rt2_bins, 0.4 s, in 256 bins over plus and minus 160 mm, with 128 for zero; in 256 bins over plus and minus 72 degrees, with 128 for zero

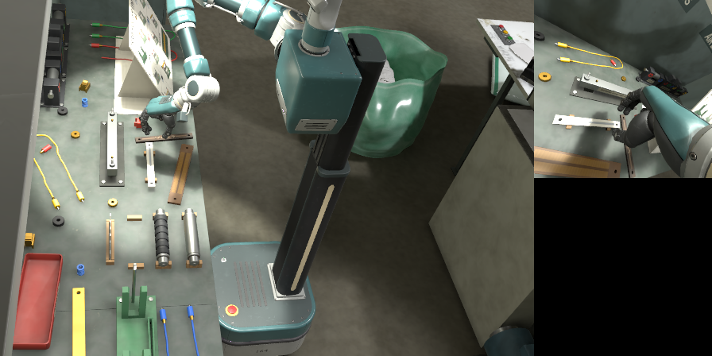R 421 -74 125, 3 -3 -100, 91 -40 4, 34, tips 15 22 124, 23 71 126, 6 71 126, -10 40 66, -22 39 59. Base. Camera 574 1259 1389, -25 -65 -72, -97 18 18

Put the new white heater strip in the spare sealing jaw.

0 137 153 93 128 127 160 164 128 128 128 128 128 128 128 128 128 128 128 128 128 128 128 128 128 128
